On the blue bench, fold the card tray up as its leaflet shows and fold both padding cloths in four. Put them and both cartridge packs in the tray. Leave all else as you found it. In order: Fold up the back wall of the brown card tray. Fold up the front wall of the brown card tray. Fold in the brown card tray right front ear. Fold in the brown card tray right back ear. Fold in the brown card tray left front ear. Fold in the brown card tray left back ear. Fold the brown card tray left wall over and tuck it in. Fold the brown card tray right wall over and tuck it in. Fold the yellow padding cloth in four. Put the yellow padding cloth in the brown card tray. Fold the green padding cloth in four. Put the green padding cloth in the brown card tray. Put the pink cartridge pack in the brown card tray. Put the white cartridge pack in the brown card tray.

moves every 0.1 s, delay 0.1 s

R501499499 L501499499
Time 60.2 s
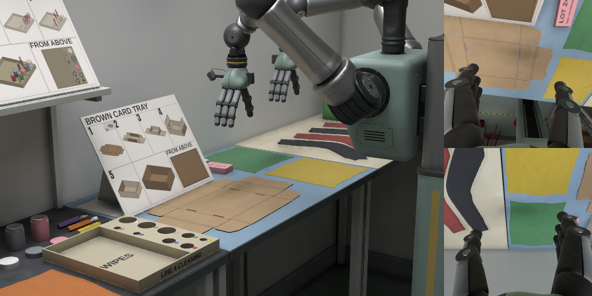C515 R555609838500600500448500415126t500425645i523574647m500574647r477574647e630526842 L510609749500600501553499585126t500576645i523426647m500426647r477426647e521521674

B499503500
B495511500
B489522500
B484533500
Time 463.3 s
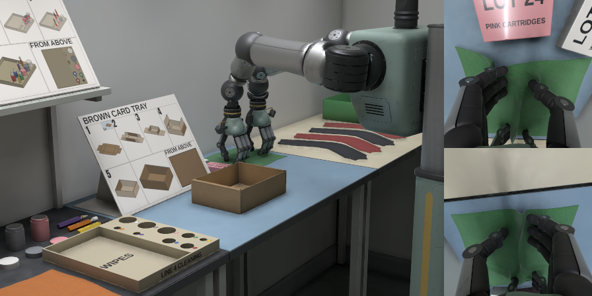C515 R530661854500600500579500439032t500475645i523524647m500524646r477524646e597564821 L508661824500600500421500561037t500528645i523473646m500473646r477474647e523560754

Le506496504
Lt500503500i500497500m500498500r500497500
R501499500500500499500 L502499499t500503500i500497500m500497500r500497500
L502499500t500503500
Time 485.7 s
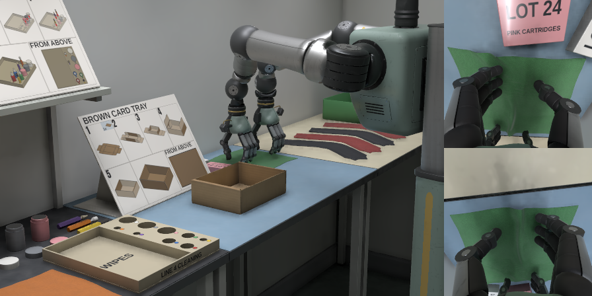C515 R538659849501600499579499439058t500461645i523538647m500537647r477537647e605559830 L511659819501600500421501561053t500537644i523466647m500466647r477464646e519555750

R501506499 L501506499
R501504499 L501504499
R501503499500500500500 L501502499
R502503499 L501502499
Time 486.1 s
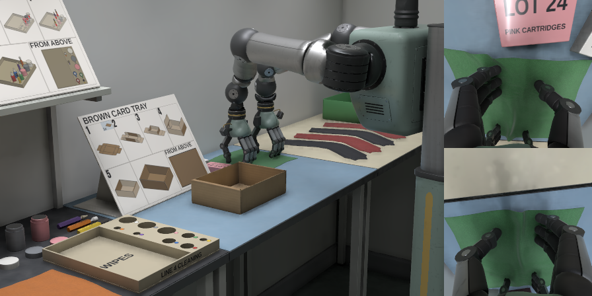C515 R538662849501600499579499439058t500461645i523538647m500537647r477537647e604561830 L511661819501600500421501561057t500538645i523463647m500463646r477463646e519557751

Ri500499500
hold
R501503499
hold
Rt500502500i500498500m500499500r500498500 Lt500499500i500501500m500501500r500501500
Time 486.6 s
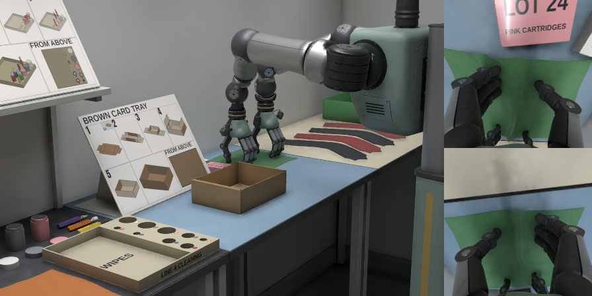C515 R538662849501600499579499439058t500461645i523537647m500537647r477537647e604561829 L511661819500600500421500561057t500538645i523463646m500463646r477463646e519557751

Rt500504500m500498500 Lt500496500i500502500m500502500r500502500
Rt500510498i500495499m500495499r500495499 Lt500491499i500504500m500504500r500504500
Rt500517497i500491499m500491499r500491499 L501502499499500499500t500484497i500508499m500508499r500508499
Rt500524494i500487498m500487498r500487498 Lt500477494i500513498m500512498r500512498
R502502499499500499500t500518496i500489499m500489499 Lt500482495i500512498m500511498r500511498
Rt500510498 Lt500490498i500508499m500508499r500507499
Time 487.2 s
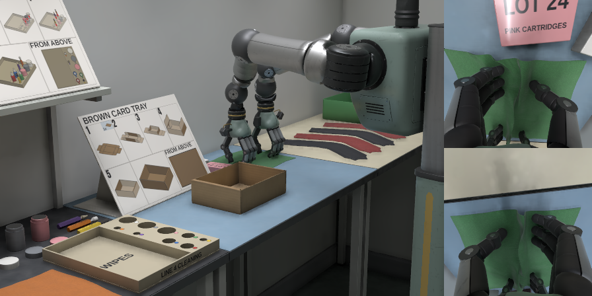C515 R538662849501600499579498439036t500475643i523530645m500529646r477529645e604561829 L512662819501600499421501561037t500525642i523470646m500471646r477471645e520558752

Rt500499501i500498500m500498500r500499500 Lt500500501i500501500m500502500r500502500
Rt500491503i500502501m500502501r500502501 Lt500508504i500497502m500498502r500498502
Rt500485504i500506502m500506502r500506502 L500501499500500500500t500514504i500494502m500494502r500494502
Rt500490503i500503502m500504502r500503502 Lt500511504i500496502m500496502r500496502
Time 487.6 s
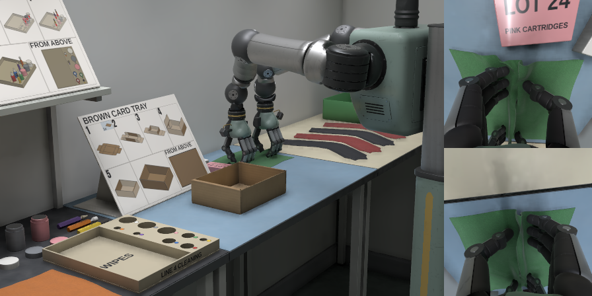C515 R538663849502600498579497439023t500482642i523523645m500523645r477524645e603562829 L512662819501600499421502561024t500518641i523476645m500477645r477476645e520558752

Rt500490503i500504502m500505502r500504502 Lt500509503i500496502m500495502r500496502
R501502499t500494502i500501501m500502501r500501501 Li500499501m500498501r500499501
R501502499499500499500t500495502i500501501 L500503499499500499500t500506502
R501503499t500499501i500499500m500498500r500498500 Lt500502501i500502500m500502500r500501500
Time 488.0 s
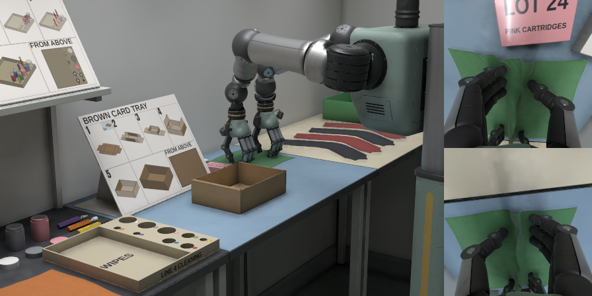C515 R538662849502600499579498439037t500472644i523527647m500527647r477528647e603561829 L512661819501600499421501561036t500526644i523473647m500472647r477472647e520558752

Rt500502500i500498499m500497499 Lt500499500
Rt500508498i500495498m500494498r500494498 Lt500495499i500504499m500504499r500504499
Rt500513497i500492498m500492498r500492498 Lt500490498i500506499m500506499r500506499
Rt500510498i500494499m500495499r500494499 Lt500492499
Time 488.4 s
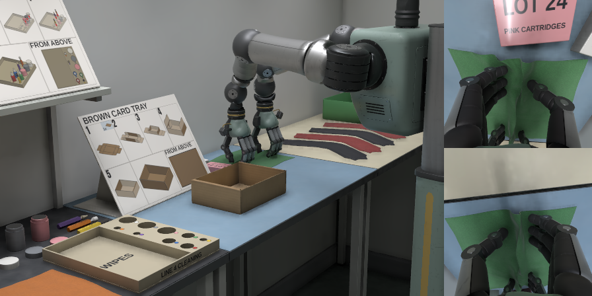C515 R537662850502600498579497439033t500474644i523525646m500525646r477525647e602562828 L511661819502600499421502561033t500525644i523474647m500474647r477473647e520558752

Rt500505499 Lt500495499
Rt500500501i500498501m500499501 L501502498t500499500r500502500
Rt500498502i500499501 Lt500501501
Ri500500501
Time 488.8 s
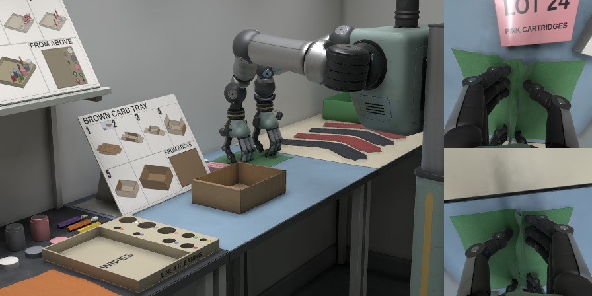C515 R538662849503600498579497439019t500483643i523520646m500519646r477520645e602562828 L512662819502600498421503561021t500518643i523479646m500479646r477479646e520558752

Rt500496502i500501501m500501501r500501501 Lt500503501
Rt500495502 L500502499500500500500t500504502i500500501m500500501r500500501
R501502499499500499500t500494502i500502501m500502501r500502501 Lt500505502i500499501
Rt500496501i500500501m500500501r500499500 Lt500503502i500500501
Rt500496501r500499500 Lt500501501
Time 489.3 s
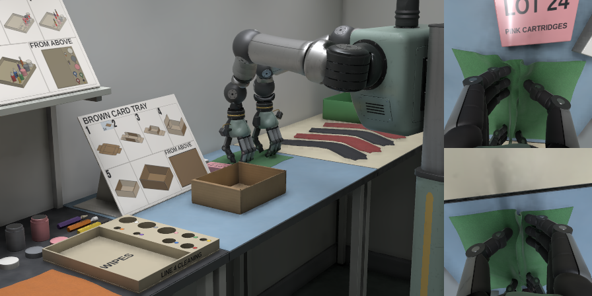C515 R537662850503600497579496439021t500482644i523520646m500520647r477521646e602562827 L512662819503600498421503561022t500519644i523479646m500479646r477479646e520558752

Rt500498502i500499500m500498500 L500503499499500499500t500495499i500504499m500503499r500503499
Rt500500501i500499500 Lt500489496i500507498m500507498r500507498
Rt500507498i500495498m500494498r500496499 Lt500482493i500511497m500511497r500511497
R502503498499500499500t500515494i500490497m500490496r500491497 Lt500480490i500512496m500512496r500512496
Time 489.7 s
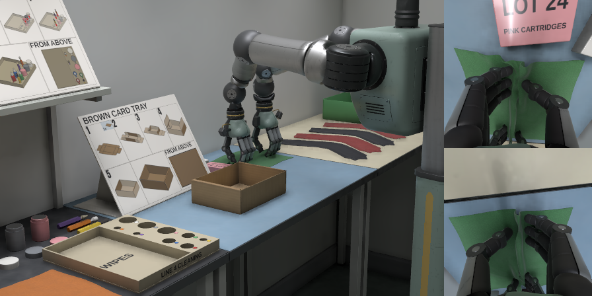C515 R537662850503600497579496439019t500482644i523520647m500519647r477520646e601562827 L511662819503600497421504561012t500513642i523484645m500483645r477483645e521559753

Rt500523489i500486495m500486495r500486495 Lt500483492i500511497m500511497r500511497
Rt500522489i500487496m500487496r500487496 Lt500489495
Rt500514493 Lt500492497i500503500m500508499r500504500
Rt500509496i500496500m500491498r500497500 Lt500496499i500500501m500507499r500500501
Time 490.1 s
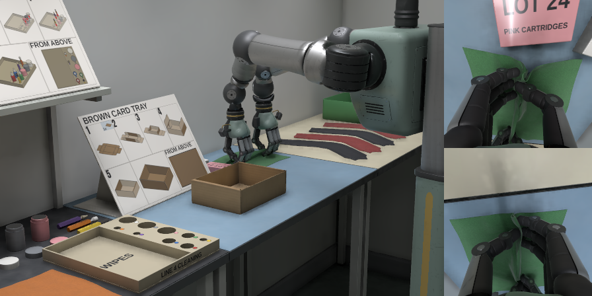C515 R537663849504600496579495439000t500496639i523506642m500512644r477507642e601563826 L511662819504600497421504561000t500503639i523494642m500487644r477494642e521559753

Rt500505499i500501502m500492499r500500502 Lt500499501i500498502m500505500r500498502
Rt500501501i500504502m500494499r500503502 Lt500501502i500497502m500504500r500497502
Rt500498502i500504502m500496500r500503502 Lt500503503i500497502m500503500r500496502
Rt500497502r500503501 Lt500504502i500497501m500502500
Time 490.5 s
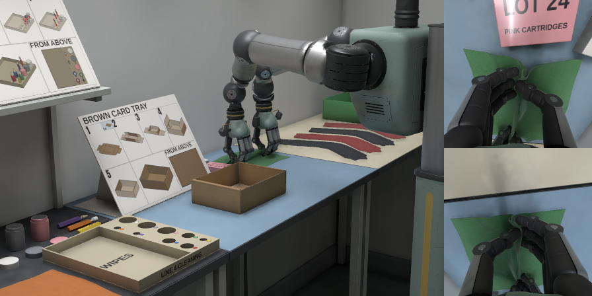C515 R537663849504600496579495439000t500495640i523506644m500512645r477507644e601563826 L511662819504600497421504561000t500505641i523492645m500488645r477492644e521559753

Rt500496502i500503502m500497500r500503501 Lt500504502i500498501
Rt500496502m500498500 Lt500504502i500498501m500501501r500498501
Rt500496502i500503501m500499500r500502501 Li500498501m500500501
Rm500500501r500502501 Lt500504502
Rt500497502 Li500498501
Ri500502501m500501501
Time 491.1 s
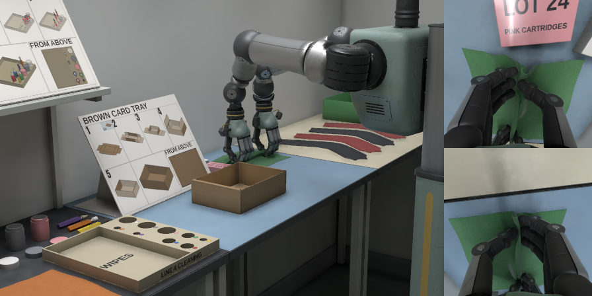C515 R538662849504600496579495439002t500491643i523510645m500510646r477511646e601563826 L511662819503600497421504561001t500508643i523490646m500489646r477489646e521559753

Rt500497502 Lr500498501
Rt500496502i500502501r500502501 Lt500504502r500499501
Ri500501501m500502501r500500501 L501502499t500505502
R502501499i500502501m500501501r500501501 Lt500504502m500499501r500498501
L501501499r500499501
Rt500502499i500499499m500498499r500498499 Lt500499500i500501500m500501500r500501500
R501501499t500507497i500496498m500495498r500496498 Lt500494498i500504499m500504499r500504499
Rt500509496i500495498m500494498r500494498 Lt500491496i500505498m500506498r500505498
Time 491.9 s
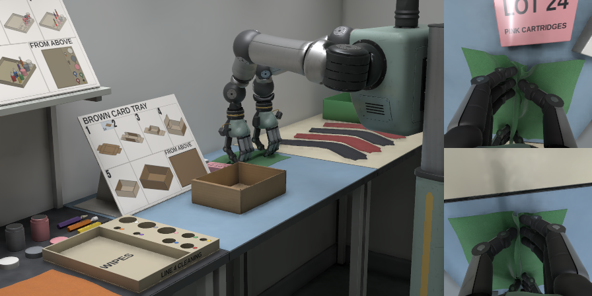C515 R537662849504600497579495439002t500490643i523511646m500510646r477511646e601563826 L511662819503600497421504561002t500509643i523490646m500489646r477489646e521558753

R502500499t500508497m500495498 Lt500493497m500505498
Rt500508497 Lt500495498i500502499
Ri500498500 Lt500496499m500504499r500500501
Rt500506497i500499500 Lt500497499i500500501m500503499
Rt500504499i500500501m500495499r500501501 Lt500498500i500499501r500499501
Rt500503499i500501501 Lt500499500
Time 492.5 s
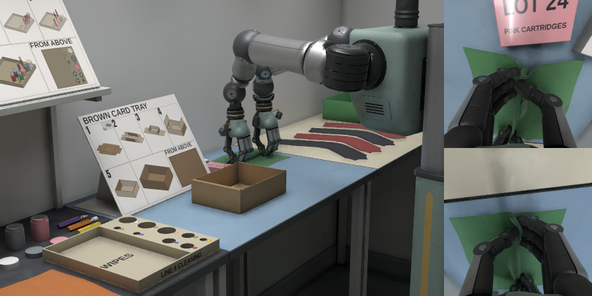C515 R537662849504600496579495439000t500493643i523507645m500510646r477507645e601563826 L511662819503600497421504561000t500507643i523493645m500489646r477493646e521558753

Rt500502499m500496499 Lt500500501i500499501m500502500
Rt500502499m500496499r500501500
R501501499501500500500t500501499i500501500m500497499 Lt500501501i500498501r500498501
R501500499502500502500t500499501i500502501m500498500r500502501 L500501499501500501500t500502501
R501500500502500503500t500494501i500505501m500502500r500505501 L500501499502500503500t500507501i500495501m500498500r500495501
R501500500502500503500t500496501i500503501m500501500r500503501 L500501500503500504500t500505501i500498500m500501500r500498500
